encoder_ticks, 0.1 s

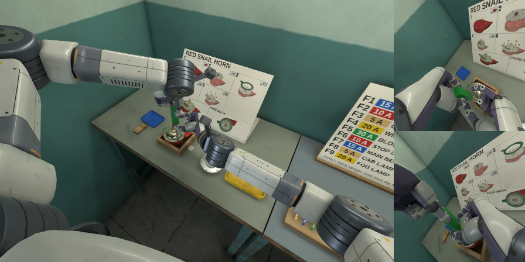R joints 54 1 -84 79 -9 -27 146, 536 289 165, -1 95 -31, 100 1 0, 23, tips 15 21 124, 15 73 125, 6 44 74, -10 40 66, -22 39 59. L joints 102 53 -111 114 58 -93 118, 536 304 207, 1 0 -100, -58 -82 -1, 11, tips 15 -28 124, 15 -64 126, 7 -45 63, -10 -43 56, -22 -42 51. Torso joints 776. Base. Head 24 48. Camera 122 33 646, 61 27 -74, 41 -91 0
2661,2056,1087,2944,1940,1737,3708,23,15,21,124,15,73,125,6,44,74,-10,40,66,-22,39,59,3211,2650,780,3346,2710,992,3385,11,15,-28,124,15,-64,126,7,-45,63,-10,-43,56,-22,-42,51,776,0,0,2048,2322,2594

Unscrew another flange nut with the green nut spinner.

2661,2042,1088,2931,1939,1736,3706,23,15,20,124,15,74,125,6,44,73,-10,40,66,-22,39,60,3187,2563,805,3230,2850,851,3636,0,17,-47,118,18,-45,119,7,-45,63,-10,-43,56,-21,-41,52,776,0,0,2048,2320,2594
